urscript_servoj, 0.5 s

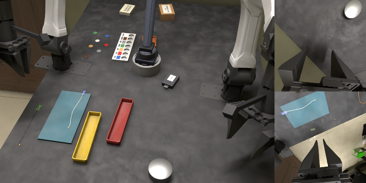R joints -7 -23 116 73 88 87, 284 -278 156, 23 0 -97, 97 -6 23, 18. L joints -12 -14 120 58 85 119, 359 309 129, 29 -3 -96, -73 -65 -20, 75. Camera 813 191 688, -69 -19 -69, -26 96 0
servoj([-0.1225, -0.3967, 2.0305, 1.2743, 1.5380, 1.5106]) # right
rq_move(194) # right
servoj([-0.2145, -0.2494, 2.0896, 1.0209, 1.4772, 2.0733]) # left
rq_move(0) # left

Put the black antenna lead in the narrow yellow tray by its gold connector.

servoj([-0.0435, -0.2958, 1.9981, 1.1585, 1.6040, 1.2488]) # right
